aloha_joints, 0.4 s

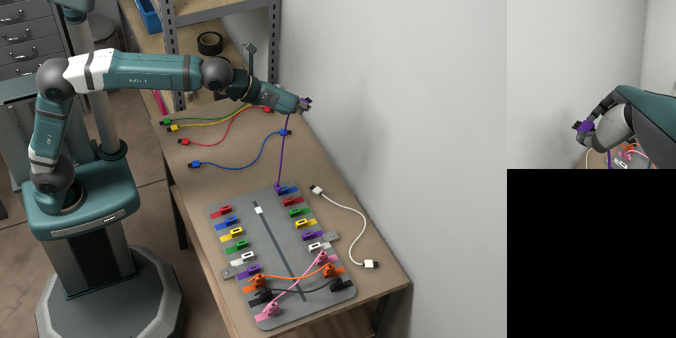R joints -68 11 83 27 63, 273 622 465, -29 71 -64, 93 38 0, 12, tips 17 29 124, 15 64 125, 7 46 62. Torso joints 563. Base. Camera 1187 125 1434, -60 24 -76, 38 92 0
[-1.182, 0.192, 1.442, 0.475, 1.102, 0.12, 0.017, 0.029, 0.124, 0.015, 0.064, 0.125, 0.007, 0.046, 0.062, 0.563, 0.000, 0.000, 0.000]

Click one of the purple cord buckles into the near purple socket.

[-1.181, 0.193, 1.442, 0.475, 1.102, 0.00, 0.017, 0.042, 0.121, 0.017, 0.051, 0.121, 0.007, 0.046, 0.063, 0.563, 0.000, 0.000, 0.000]
